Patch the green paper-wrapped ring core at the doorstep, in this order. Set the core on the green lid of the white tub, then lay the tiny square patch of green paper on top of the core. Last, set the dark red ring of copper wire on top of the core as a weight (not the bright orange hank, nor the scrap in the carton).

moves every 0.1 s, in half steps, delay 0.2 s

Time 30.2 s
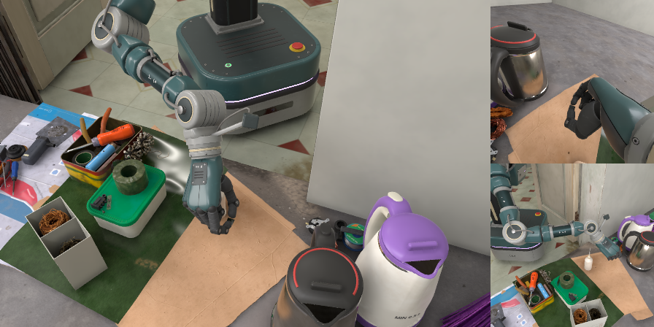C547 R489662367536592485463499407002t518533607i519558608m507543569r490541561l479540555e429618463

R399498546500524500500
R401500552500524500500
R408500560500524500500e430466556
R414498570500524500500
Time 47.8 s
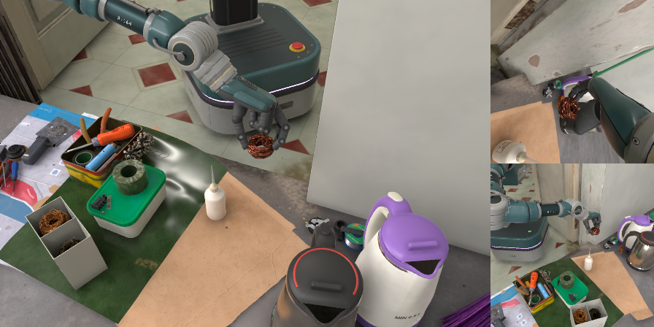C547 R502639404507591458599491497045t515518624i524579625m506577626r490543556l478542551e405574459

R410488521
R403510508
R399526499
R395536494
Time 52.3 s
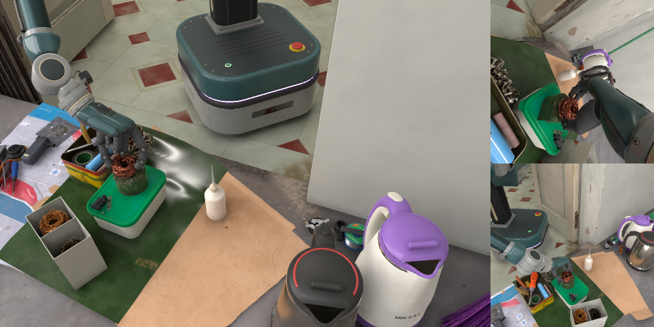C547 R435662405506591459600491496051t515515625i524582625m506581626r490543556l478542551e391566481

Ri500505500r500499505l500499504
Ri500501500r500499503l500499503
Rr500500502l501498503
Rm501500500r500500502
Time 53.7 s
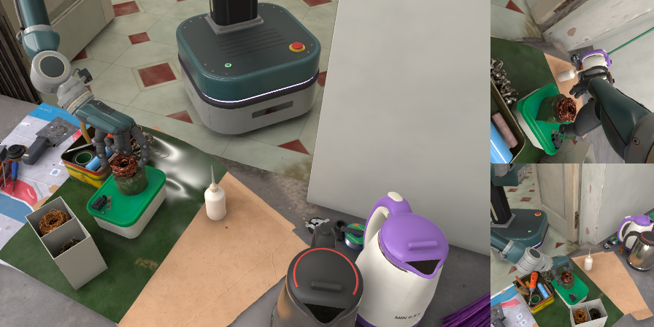C547 R435658406506591459600491496068t515505625i524589625m507588626r490540566l479539559e390565485

R466422518
R457428522
R459442522
R468458517
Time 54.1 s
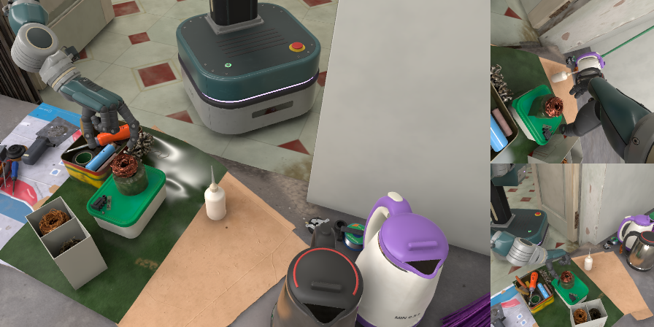C547 R429643409506591459600491496068t515505625i524589625m507588626r490540566l479539559e386563497

R483476511
hold
hold
hold
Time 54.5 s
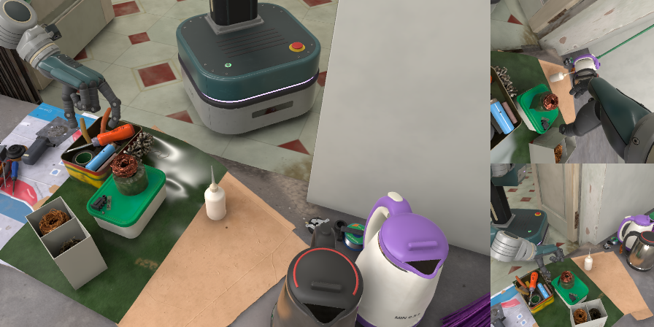C547 R424637411507591459600491496068t515505625i524589625m507588626r490540566l479539559e385562502

R500498500
hold
hold
hold
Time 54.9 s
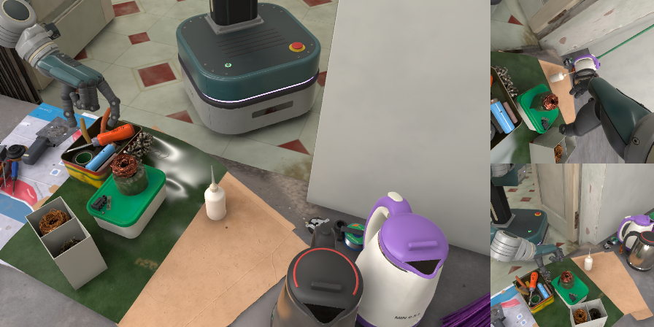C547 R424637411507591459600491497068t515505625i524589625m507588626r490540566l479539559e386562502

hold
hold
hold
hold
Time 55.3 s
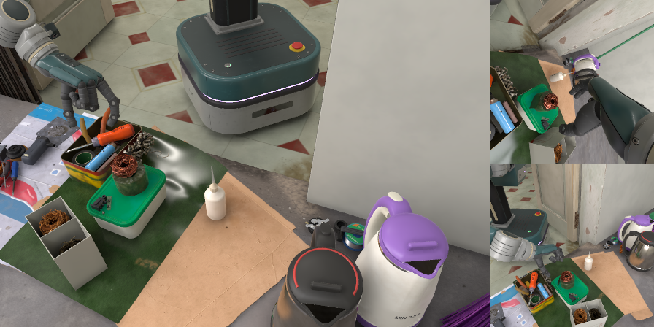C547 R424637411506591459600491496068t515505625i524589625m507588626r490540566l479539559e386562502

done
